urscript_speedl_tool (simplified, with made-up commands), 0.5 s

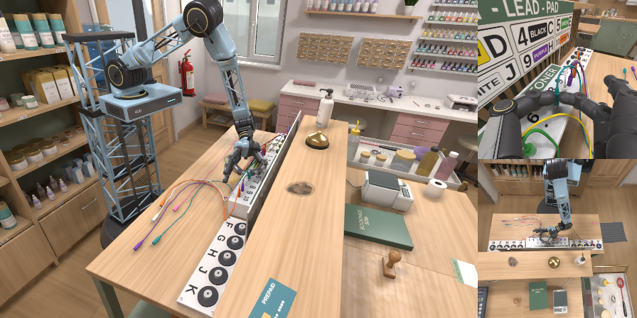R 67 575 823, 7 37 -93, -100 0 -8, 4, tips 0 -15 158, 30 94 176, 0 12 161, -30 95 177. Camera 682, 2 52 85, 100 -4 0

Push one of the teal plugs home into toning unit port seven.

speedl(in_tool([-0.014, -0.001, -0.013, -0.01, -0.01, -0.01]), a=5)
rq_move(255)
set_thumb([0.000, 0.000, 0.000])
set_index([0.000, 0.000, 0.000])
set_middle([0.000, 0.000, 0.000])
set_ring([0.000, 0.000, 0.000])
